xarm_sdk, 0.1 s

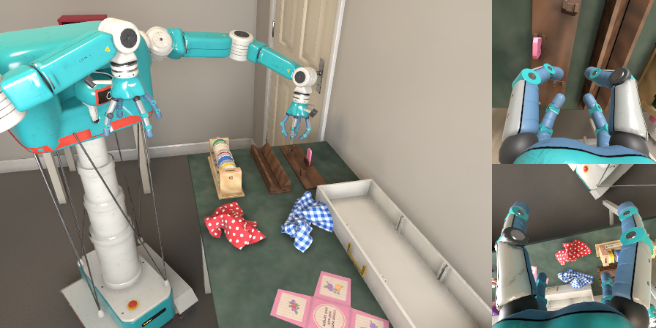R 355 -3 334, 0 0 -100, 0 100 0, 126, tips 0 -73 123, 72 0 123, 0 72 123, -72 0 123. L 433 578 119, 7 -23 -97, 43 -87 24, 42, tips 0 28 123, 27 0 123, 0 -27 123, -28 0 123. Base. Camera 1126 -378 739, -59 60 -54, 70 71 2
right.set_servo_cartesian([354.9, -3.0, 334.2, 180.0, -0.1, 180.0])
right.set_gripper_position(850)
right.move_thumb(0.0, -72.6, 123.2)
right.move_index(72.4, 0.0, 123.3)
right.move_middle(0.0, 72.4, 123.3)
right.move_ring(-72.4, 0.0, 123.3)
left.set_servo_cartesian([432.6, 577.9, 119.0, 166.2, 1.8, 25.5])
left.set_gripper_position(280)
left.move_thumb(0.0, 27.7, 123.3)
left.move_index(27.2, 0.0, 122.7)
left.move_middle(0.0, -27.2, 122.7)
left.move_ring(-27.7, 0.0, 123.1)
base.move(0.0, 0.0, 0.0)

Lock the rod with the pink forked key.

right.set_servo_cartesian([354.7, -3.2, 334.2, 180.0, -0.1, 180.0])
left.set_servo_cartesian([469.8, 597.4, 116.4, 175.3, 0.4, 17.5])
left.move_thumb(0.0, 28.1, 123.6)
left.move_index(26.6, 0.0, 122.7)
left.move_middle(0.0, -26.5, 122.7)
left.move_ring(-27.6, 0.0, 123.0)
base.move(-0.2, 0.0, 0.0)
